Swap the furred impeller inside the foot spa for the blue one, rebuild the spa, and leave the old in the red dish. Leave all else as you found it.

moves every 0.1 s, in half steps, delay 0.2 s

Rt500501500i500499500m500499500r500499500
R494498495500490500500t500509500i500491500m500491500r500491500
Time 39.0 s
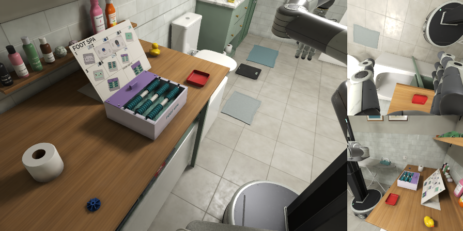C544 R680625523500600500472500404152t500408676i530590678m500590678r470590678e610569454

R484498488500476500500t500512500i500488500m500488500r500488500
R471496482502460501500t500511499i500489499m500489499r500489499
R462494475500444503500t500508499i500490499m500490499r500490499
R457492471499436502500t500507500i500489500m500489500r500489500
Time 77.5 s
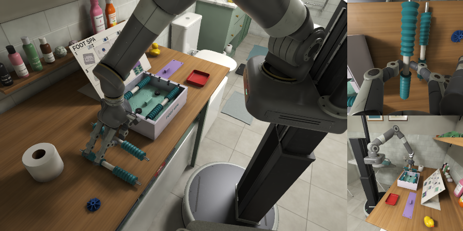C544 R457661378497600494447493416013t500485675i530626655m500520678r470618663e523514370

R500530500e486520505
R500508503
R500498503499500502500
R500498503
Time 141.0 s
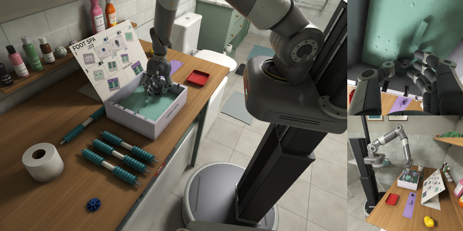C544 R489665466495600501401495516037t500472674i530530678m500532678r470516679e513516410

R484500525t500496501e489516505
R484500523t500502501
R481500516t500506501
R476498512t500509501
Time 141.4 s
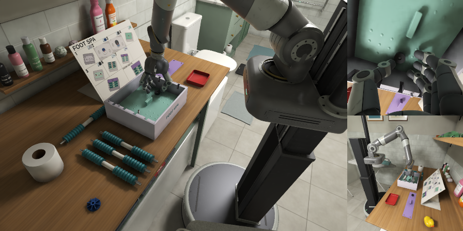C544 R485665471495600501401495516045t500464675i530530678m500532678r470516679e511519412

R474500506t500509501
R471500496t500510500
R473500486t500511499
R478500479t500507498
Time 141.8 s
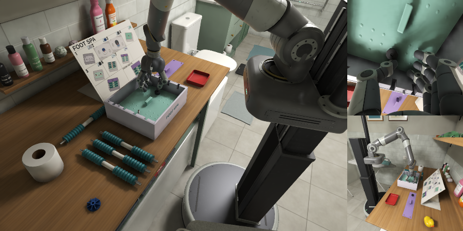C544 R480665473495600501401495515038t500471677i530530678m500532678r470516679e510522412

R485500477t500501498
R491500479t500495499
R496500478t500493500
R500500476t500493501
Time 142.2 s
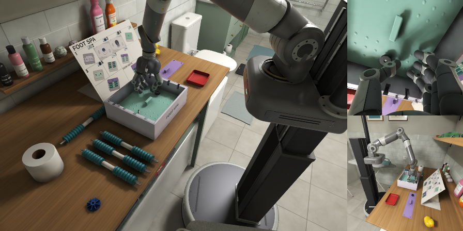C544 R476665468495600501401495516033t500476675i530530678m500532678r470516679e509522408

R506500475t500489502
R514500478t500486502
R523500482t500483503
R528502488t500483503e506492492
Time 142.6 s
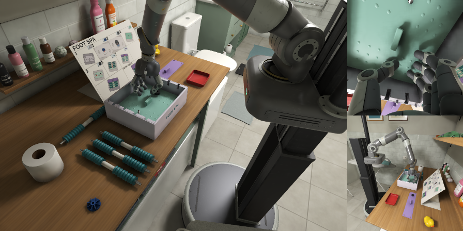C544 R476664463495600501401494516037t500472675i530530678m500532678r470516679e510521406

R531502498
R530500507t500493502
R524500515t500505500
R520500517t500510499
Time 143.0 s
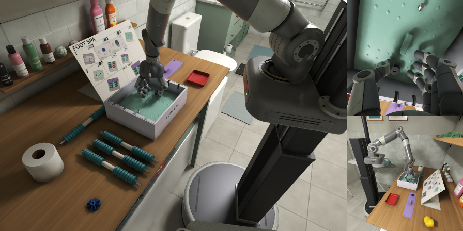C544 R482664461495600501401495516052t500457678i530530678m500532678r470516679e511519404

R513500519t500511498
R509500521t500510498
R504500525t500514496
R497500525t500516495
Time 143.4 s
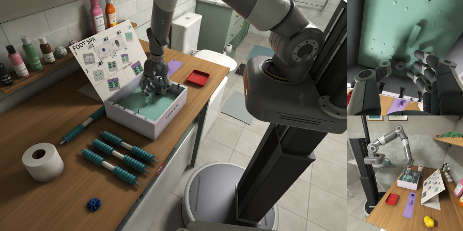C544 R486665466495600501401495516045t500464677i530530678m500532678r470516679e512517409

R490500525t500518494
R485498524t500518494
R477498518t500516495
R470500510t500509498
